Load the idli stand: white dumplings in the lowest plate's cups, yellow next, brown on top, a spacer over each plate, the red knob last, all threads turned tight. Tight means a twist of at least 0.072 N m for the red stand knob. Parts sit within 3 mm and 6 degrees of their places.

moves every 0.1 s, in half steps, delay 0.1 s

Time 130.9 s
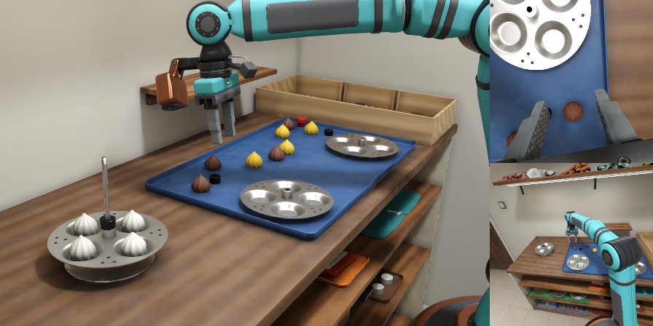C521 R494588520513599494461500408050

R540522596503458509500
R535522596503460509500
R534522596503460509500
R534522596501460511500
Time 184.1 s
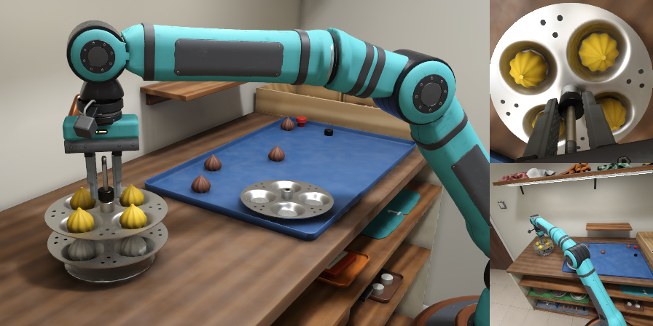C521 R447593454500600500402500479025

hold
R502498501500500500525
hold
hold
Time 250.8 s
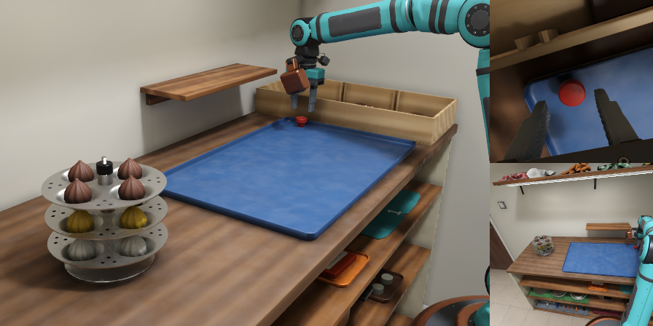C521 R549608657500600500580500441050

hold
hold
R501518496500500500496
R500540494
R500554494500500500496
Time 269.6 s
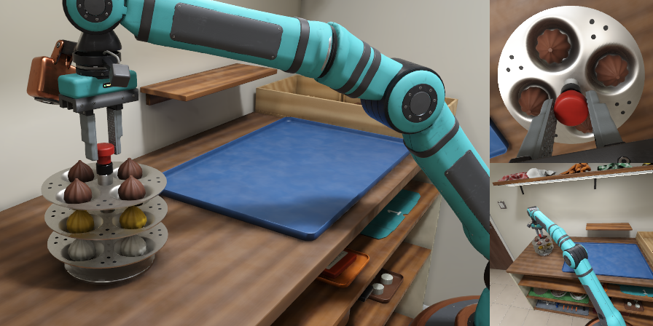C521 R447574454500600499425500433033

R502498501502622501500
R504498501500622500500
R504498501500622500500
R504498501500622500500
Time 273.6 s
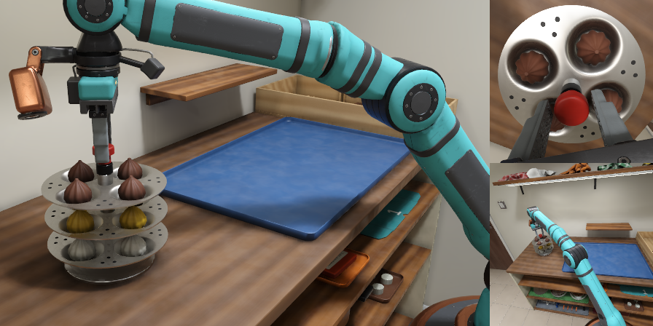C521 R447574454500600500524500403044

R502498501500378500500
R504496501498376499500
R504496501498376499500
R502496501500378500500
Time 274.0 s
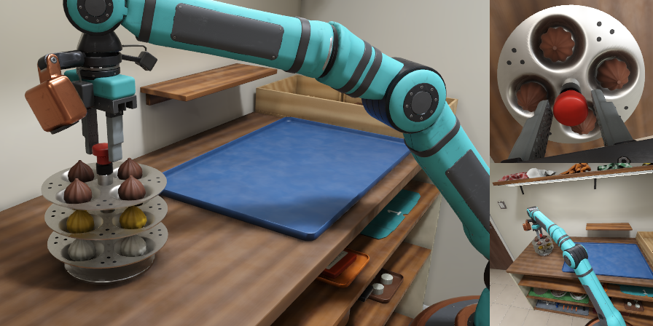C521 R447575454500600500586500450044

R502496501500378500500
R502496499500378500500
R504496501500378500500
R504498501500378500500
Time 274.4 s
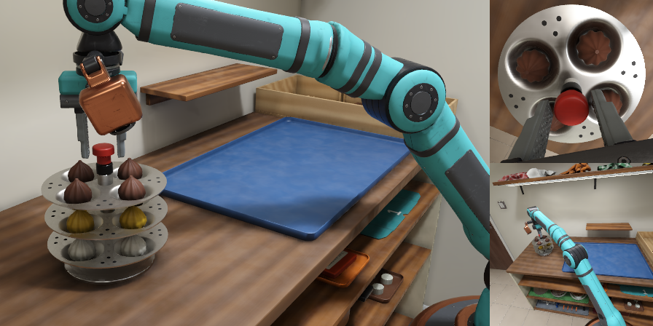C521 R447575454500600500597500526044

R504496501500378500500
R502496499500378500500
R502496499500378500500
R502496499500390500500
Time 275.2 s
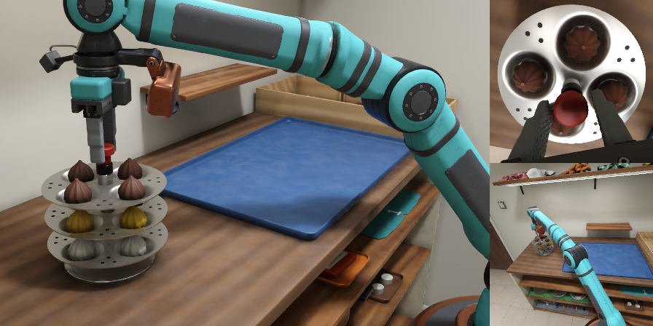C521 R447575454500600499510501599044

hold
hold
R504496501500500500484
hold
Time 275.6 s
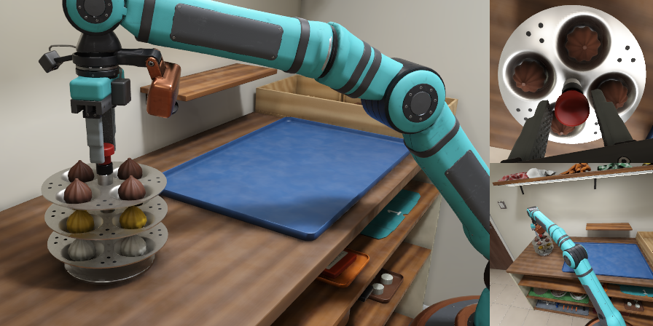C521 R447575454500600500510500599044

hold
hold
R504496501500514500500
R504496501500554500494
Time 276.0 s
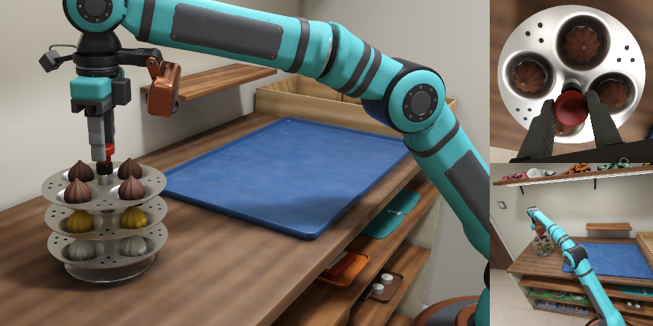C521 R447575454500600500511500599033

R504496501500594500500
R504496501500616500500
R504496501500620500500
R504496499500622500500
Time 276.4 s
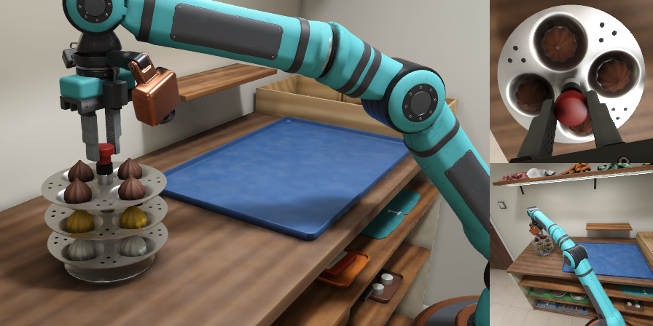C521 R447575454500600500564500577033

R504496499500622500500
R504496499500622500500
R504496501500622500500
R504496501500622500500
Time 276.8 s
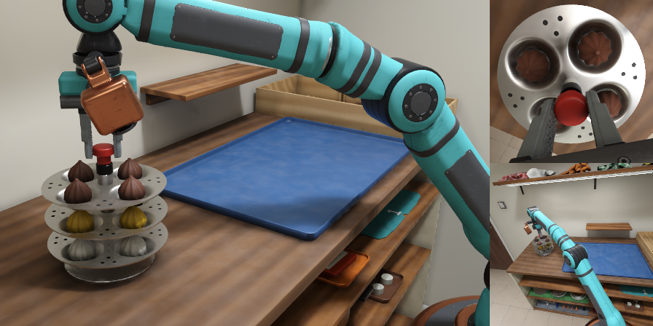C521 R447575454500600500600500509033

R504496501500622500500
R504496501500622500500
R502496501500622500500
R502496501500622500500
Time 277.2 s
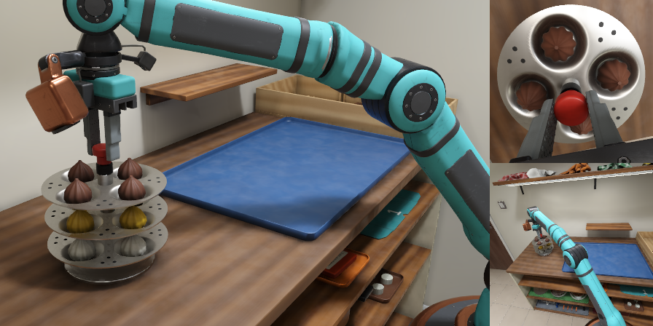C521 R447575454500600500576500435033

R504496501500622500500
R504496499500622500500
R504496499500624500500
R504496499500624500500
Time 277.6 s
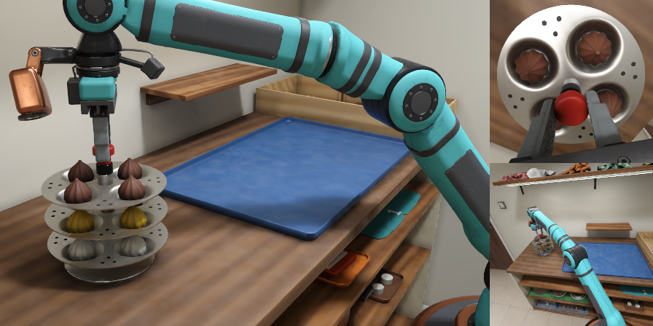C521 R447575454500600500507500400033

R504496501500622500500
R504496501500622500500
R504496501500622500500
R504496501500622500500
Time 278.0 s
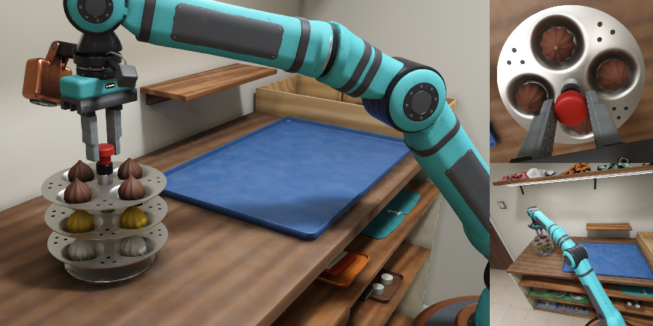C521 R447575454500600500434500425033

R502496501500622500500
R502496501500622500500
R504496501500622500500
R504496501500622500500
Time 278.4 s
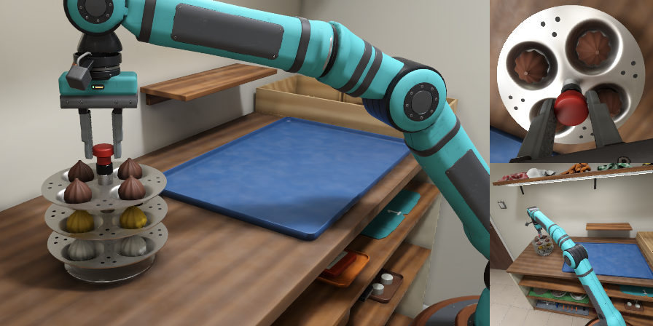C521 R447575454500600500400500495033

R504496501500622500500
R504496501500622500500
R504496501500610500500
R504496501500570500500
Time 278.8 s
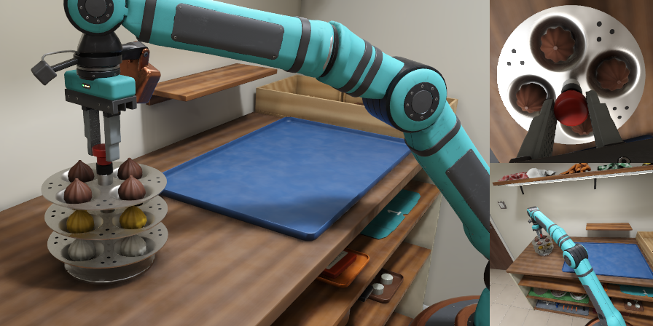C521 R447575454500600500426500567033

R504496501500530500500
hold
hold
R504496501500500500511
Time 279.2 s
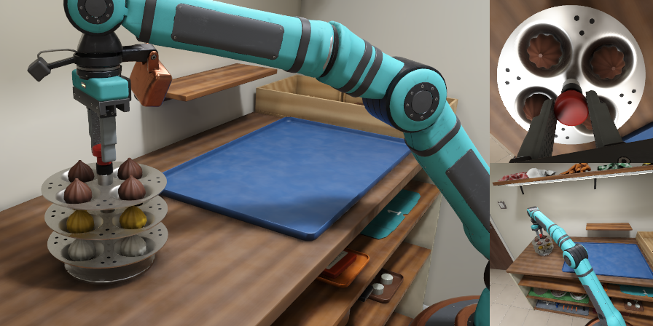C521 R447575454500600500442500582033

hold
hold
R502498499
R502498499500496500500
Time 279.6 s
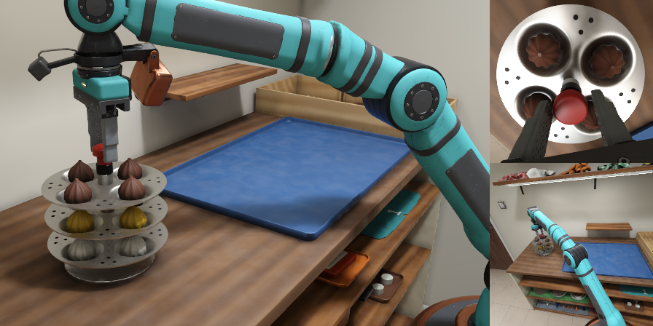C521 R447575454500600500442500582044

R502498499500466500500
R504496501500424500500
R504496501500390500500
R502496501500378500500
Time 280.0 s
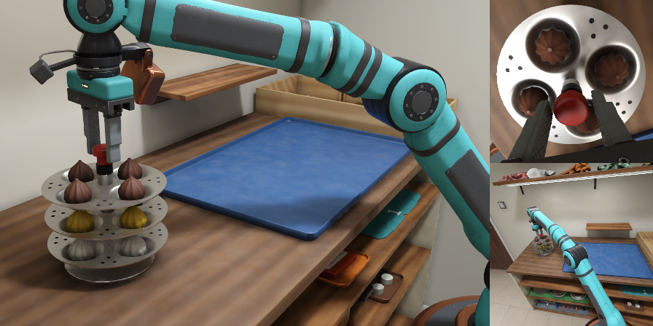C521 R447575454500600500421500561044

R502496499500376500500
R502498499500376500500
R504498499500376500500
R504498501500374500500
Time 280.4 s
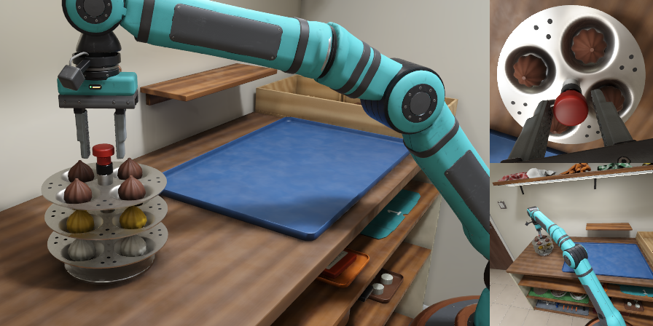C521 R447575454500600500401500485044

R504496501499374502500
R504496501499376502500
R504496499499376502500
R502496499500376500500
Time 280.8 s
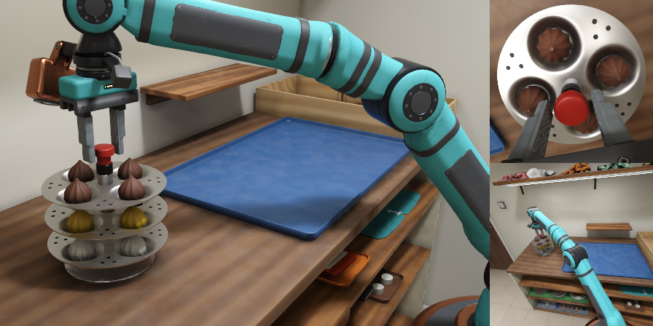C521 R447575454500600500442500418044

R502496501500376500500
R502496501500376500500
R504496501500376500500
R504496499500376500500
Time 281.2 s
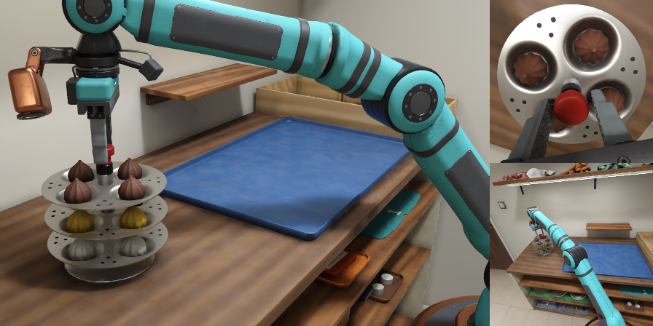C521 R447575454500600500519500402044

R504498501500406500500
R502498501498450499500
hold
hold
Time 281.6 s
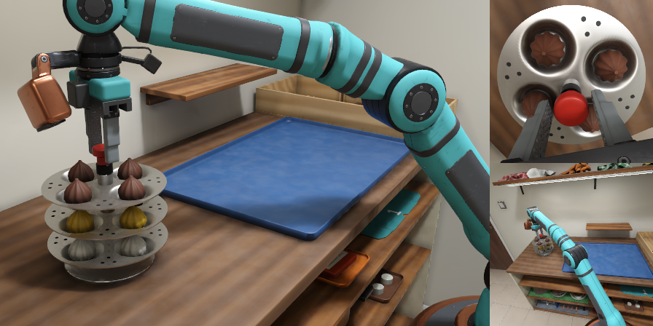C521 R447575454500600500566500425044

R504496499
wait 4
R504496499
hold
hold
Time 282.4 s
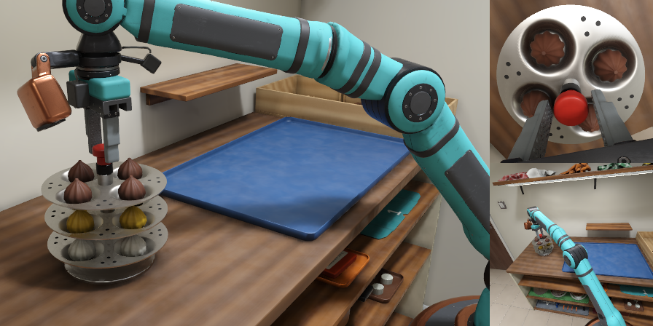C521 R447575454500600500565500424044

hold
R502496501500500500484
hold
hold
hold
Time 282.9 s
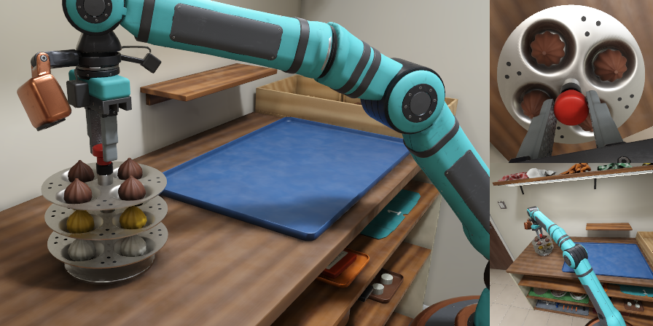C521 R447575454501600500565499424033

R504498499499512502500
R504498499500550500494
R504498499502588501500
R504498499502610501500
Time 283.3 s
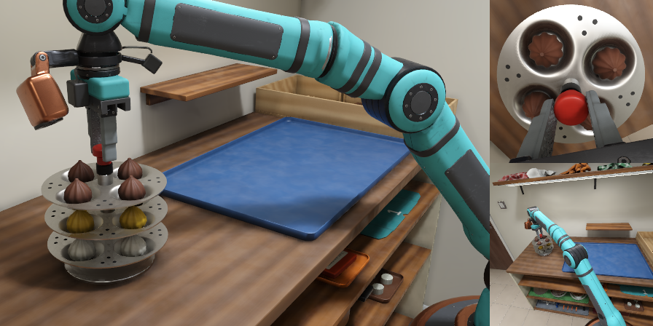C521 R447575454500600500557500418033

R504498499502614501500
R504498499502614501500
R504498499500616500500
R504498499502616501500
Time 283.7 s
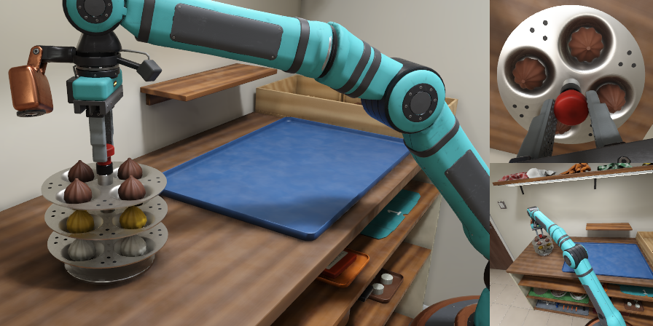C521 R447575454500600500489500401033

R504498499502616501500
R504498499500614500500
R504498499500616500500
R504498499501616498500
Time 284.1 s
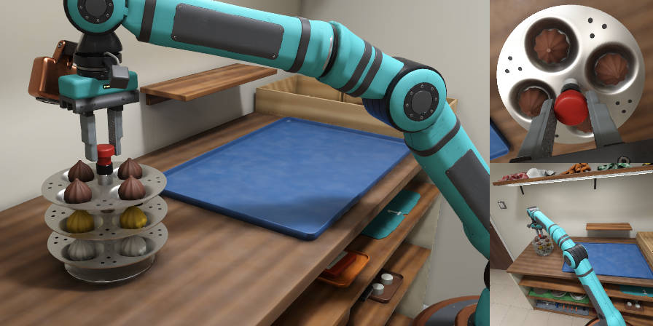C521 R447575454500600500425500434033

R504498499501610498500
R504498499500592500500
R504498499500572500500
R504498499500552500500
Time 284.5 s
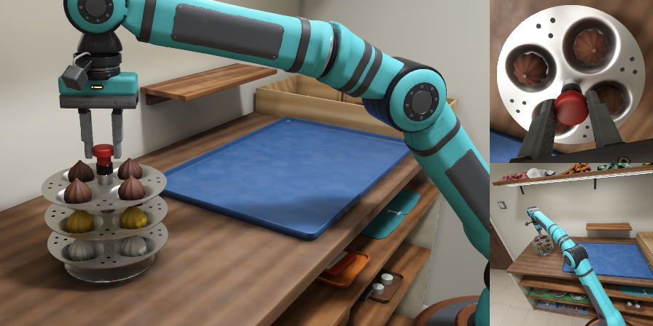C521 R447575454500600500400500498033

R504498499500536500500
R504498499500520500500
hold
hold
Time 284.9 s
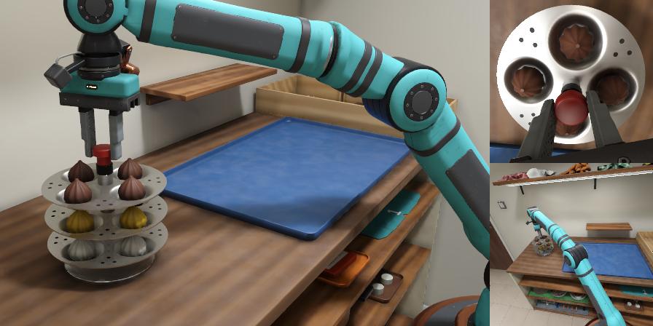C521 R447575454500600500403500524033

R504496501500500500500
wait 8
R504496501500500500538
hold
hold
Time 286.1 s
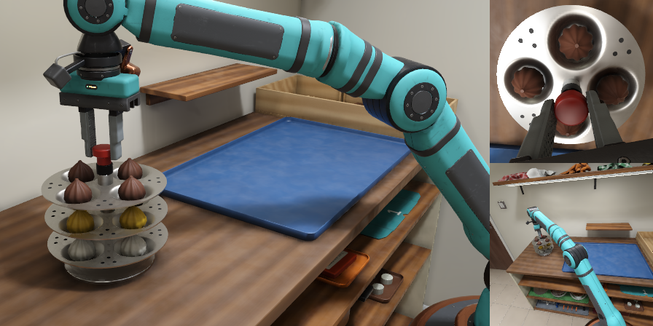C521 R447575454500600500403500524041

hold
R502486499
R502458499
R504432499
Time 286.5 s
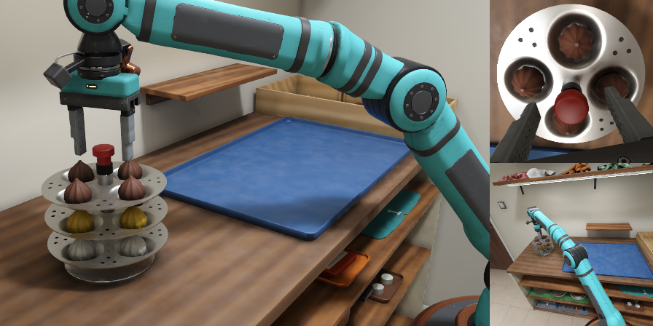C521 R447574454500600500403500524071

R504420499499500498500
R502432499
R502458499
R504484499500500500500
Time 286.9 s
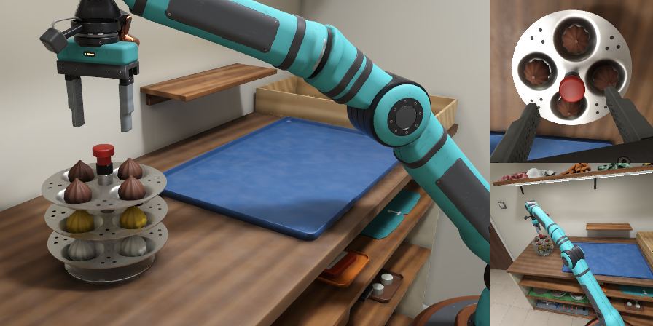C521 R447562454500600500403501524071

hold
R506496502
hold
hold
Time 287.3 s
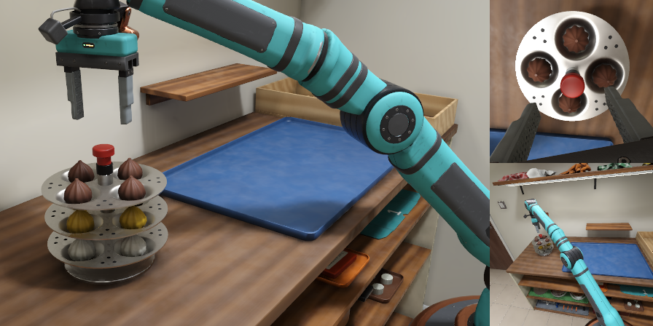C521 R447560454500600500403501524071

hold
hold
hold
hold
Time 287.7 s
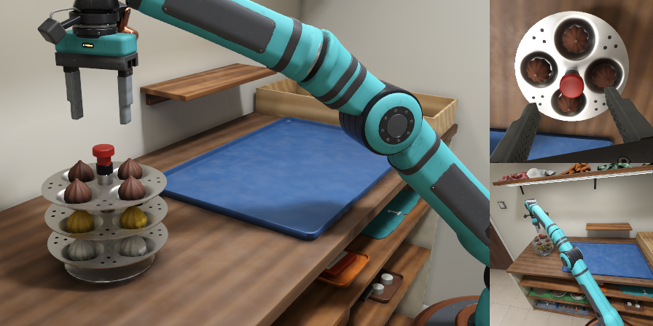C521 R447560454501600500403501524071

hold
hold
hold
hold
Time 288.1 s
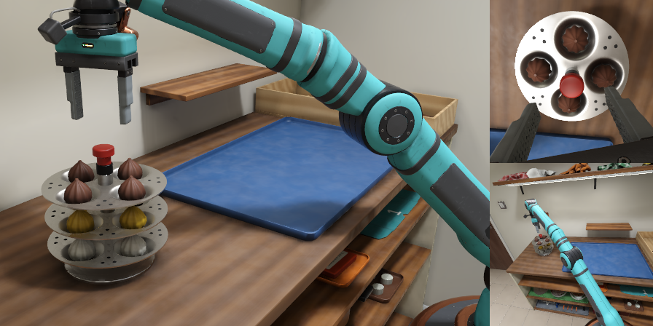C521 R447560454501600500403501524071

done
